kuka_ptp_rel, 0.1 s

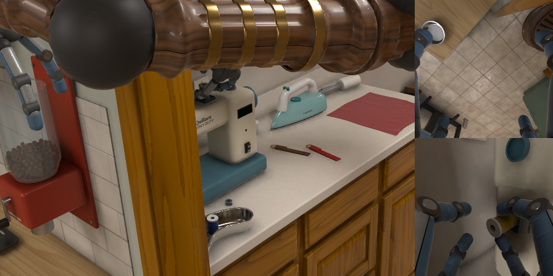R joints 32 74 -97 87 25 -61 -59, 948 -119 351, 78 -2 -63, -42 72 -55, 61, tips 0 -40 179, 40 0 179, 0 40 178, -41 0 179. L joints 79 98 -77 89 98 -103 102, 610 629 608, 0 0 -100, 0 -100 0, 195, tips 0 110 179, 110 0 179, 0 -110 179, -110 0 179. Torso joints 654. Camera -307 1001 953, 67 -60 -43, -69 -72 -8

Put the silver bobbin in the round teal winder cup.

R: PTP_REL {A1 0.49, A2 -0.07, A3 -0.08, A4 1.21, A5 -0.28, A6 -0.70, A7 0.32}
